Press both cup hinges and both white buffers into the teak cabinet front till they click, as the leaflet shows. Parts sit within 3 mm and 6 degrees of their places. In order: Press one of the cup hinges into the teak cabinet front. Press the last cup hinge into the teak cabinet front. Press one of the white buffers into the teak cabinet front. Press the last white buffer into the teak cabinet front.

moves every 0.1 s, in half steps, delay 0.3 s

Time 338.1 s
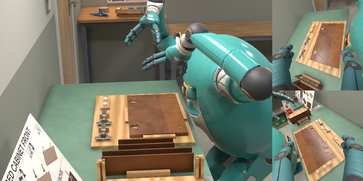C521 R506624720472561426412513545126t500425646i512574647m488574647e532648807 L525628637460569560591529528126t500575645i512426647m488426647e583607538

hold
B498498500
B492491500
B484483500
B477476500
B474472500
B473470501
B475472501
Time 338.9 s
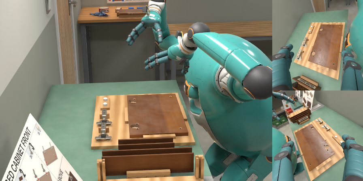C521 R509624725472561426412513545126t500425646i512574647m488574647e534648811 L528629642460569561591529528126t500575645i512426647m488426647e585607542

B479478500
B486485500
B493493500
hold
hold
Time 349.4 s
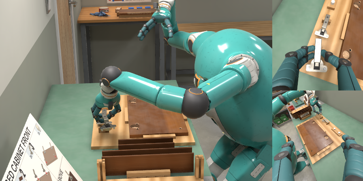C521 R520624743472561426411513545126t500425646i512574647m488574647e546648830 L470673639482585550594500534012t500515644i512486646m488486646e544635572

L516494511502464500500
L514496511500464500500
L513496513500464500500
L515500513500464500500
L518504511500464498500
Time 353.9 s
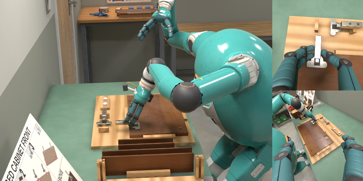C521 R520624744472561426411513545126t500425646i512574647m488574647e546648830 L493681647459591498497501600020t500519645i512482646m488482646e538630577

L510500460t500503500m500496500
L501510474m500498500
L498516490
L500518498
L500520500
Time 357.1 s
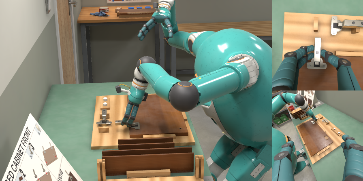C521 R520624744472561426411513545126t500425646i512574647m488574647e546648830 L489683648465594499498500600013t500515645i512484646m488485647e537632578

Lt500487495i500510497m500512496
L500498500t500495498i500503499m500504499
L500500500t500501500i500499500m500499500
Lt500502500i500498500m500498500
L500494500t500503500i500497500m500497500
L502482500t500504500i500496500m500496500
L504470500500502500500t500511500i500490500m500489500e502476500
L500472504502510500500
L494480508502522502500
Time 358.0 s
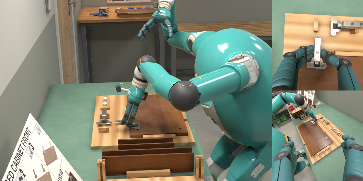C521 R520624744472561426411513545126t500425646i512574647m488574647e546648830 L489681648465593499497500600020t500519645i512481646m488482647e537630578

L487484511502530502500t500503500
L485484511504534502500
L483486515504536504500
L481488515504538504500
L481492517504538504500
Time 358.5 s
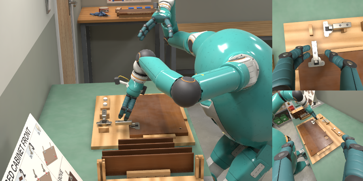C521 R520624744472561426411513545126t500425646i512574647m488574647e546648830 L487675650464593508519498598039t500529645i512473646m488472647e538627577

L481494517504536504500
L481496519504536504500
L479496519504536504500
L479498517504538504500
L479500517504538502500
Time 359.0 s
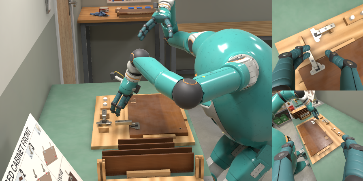C521 R520624744472561426411513545126t500425646i512574647m488574647e546648830 L482672655466591523548497587039t500529645i512472646m488472647e539629576

L479502519504536502500
L479502519504536504500
L479504519504536504500
L479504517502536504500
L479506517502536504500
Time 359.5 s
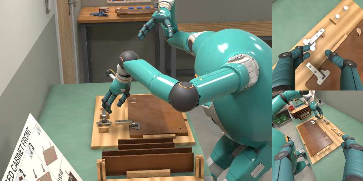C521 R520624744472561426411513545126t500425646i512574647m488574647e546648830 L476672661475589538578495562039t500529645i512472646m488472647e536633579

L479508519504538504500
L481508519504538504500
L481508519504536504500
L481512517504536504500
L481514515504536504500
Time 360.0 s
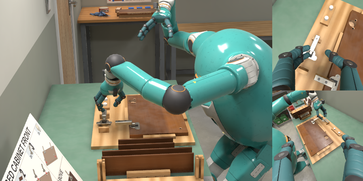C521 R520624744472561426411513545126t500425646i512574647m488574647e546648830 L471673666486587547594497535039t500529645i512472646m488472647e531636584

L485510511502530504500
L492506510502524502500
L496504504
hold
L500500500
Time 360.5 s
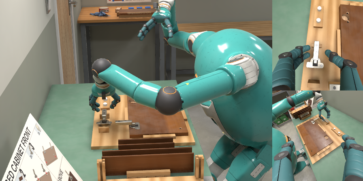C521 R520624744472561426411513545126t500425646i512574647m488574647e546648830 L467676670500585553600500501039t500529645i512472646m488472647e525641593

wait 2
L498510498500498502500t500495500i500504500m500506499
L496522496500496502500
L498528496t500495500i500504500e504506494
L500526500t500495500i500504500m500505500
L500520500t500495500i500504500
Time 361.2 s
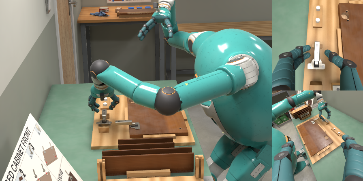C521 R520624744472561426411513545126t500425646i512574647m488574647e546648830 L467678670499585553600500502035t500526645i512474646m488474647e525641593

L500516500t500495500i500504500m500504500
L500510500t500495500i500504500m500504500
L500506500t500495500i500504500m500504500
L500504500t500495500i500504500m500504500
Lt500501500i500504500m500504500
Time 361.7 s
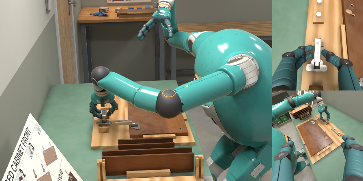C521 R520624744472561426411513545126t500425646i512574647m488574647e546648830 L466684670498585553600500502021t500519645i512480646m488481646e525643592

Lt500501500i500501500m500499500
Lt500492497i500504498m500505498
Lt500484494i500509497m500509497
Lt500479491i500513495m500514495
L500498500t500481491
L500492500i500514495m500515494
L500482500
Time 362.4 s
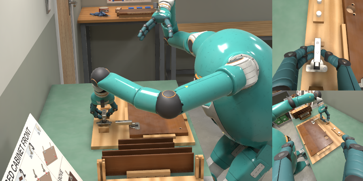C521 R520624744472561426411513545126t500425646i512574647m488574647e546648830 L466684670498585553600500502013t500515645i512484646m488484646e525644592

L500470500
L500464502500498500500
L502464508500488500500
L505470516500478500500
L507476524500470500500
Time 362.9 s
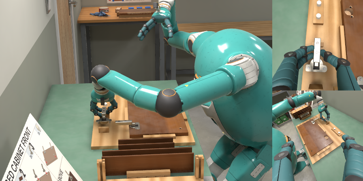C521 R520624744472561426411513545126t500425646i512574647m488574647e546648830 L467681670498585553600500502012t500513645i512484646m488484646e525642592

L511480530500466500500
L513484535500464500500
L513488535500464500500
L510490536502464500500
L512494537502464500500
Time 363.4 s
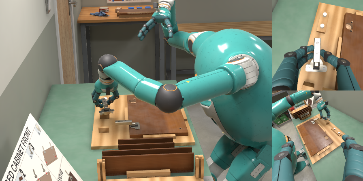C521 R520624743472561426411513545126t500425646i512574647m488574647e546648830 L468673675487585551597500524012t500513645i512484646m488484646e526638591

L512498539500464500500
L512498539500464500500
L512500539500464498500
L512498539502464500500
L512498539500462500500e480480539
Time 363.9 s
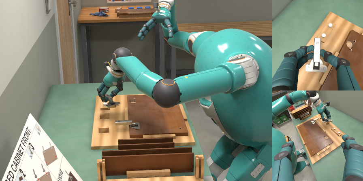C521 R520624743472561426411513545126t500425646i512574647m488574647e546648830 L471671686469585543581501558012t500513645i512484646m488484646e523633596

L512498539500462500500
L512502541500462500500
L512506539500464500500
L512504539500464500500
L512506539500462500500
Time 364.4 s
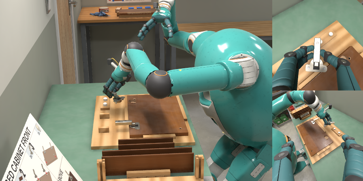C521 R520624743472561426411513545126t500425646i512574647m488574647e546648830 L474671695457585531559500580012t500513645i512484646m488484646e518630605

L512510537500464500500
L512514537500464500500
L511516534500464500500
L511520532500464500500
L507516524500470500500
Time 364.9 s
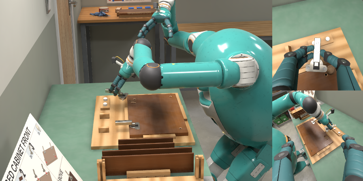C521 R520624744472561426411513545126t500425646i512574647m488574647e546648830 L477673705449585515528500596012t500513645i512484646m488484646e513629622

L503512514500478500500
L502506506502488500500
L502502502502496500500
hold
hold
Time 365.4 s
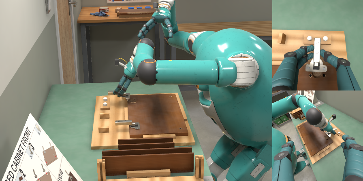C521 R520624744472561426411513545126t500425646i512574647m488574647e546648830 L479677712447585499499501600012t500513645i512484646m488484646e511630637

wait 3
L520504503496500502500
L538508504492498504500
L536508504
L524506501
L512508501
